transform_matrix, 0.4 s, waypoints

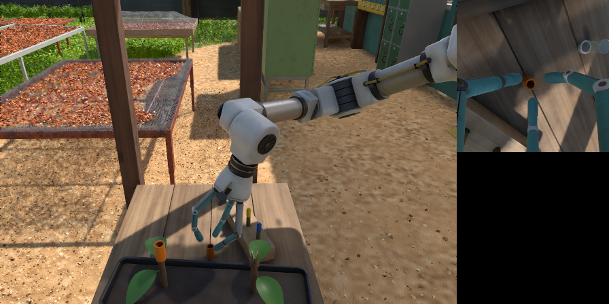R 592 -242 821, 33 -3 -94, 51 -84 20, 36, tips 0 -24 199, 21 12 199, -21 12 200. Base. Camera 595 392 1390, -6 -88 -47, -100 7 0
matrix: 0.794 0.511 0.328 0.592 0.549 -0.835 -0.029 -0.242 0.259 0.203 -0.944 0.821; gripper: 0.036; thumb: 0.000 -0.024 0.199; index: 0.021 0.012 0.199; middle: -0.021 0.012 0.200
base: 0.000 0.000 0.000

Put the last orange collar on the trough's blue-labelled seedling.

matrix: 0.792 0.510 0.335 0.593 0.550 -0.835 -0.030 -0.249 0.264 0.208 -0.942 0.784
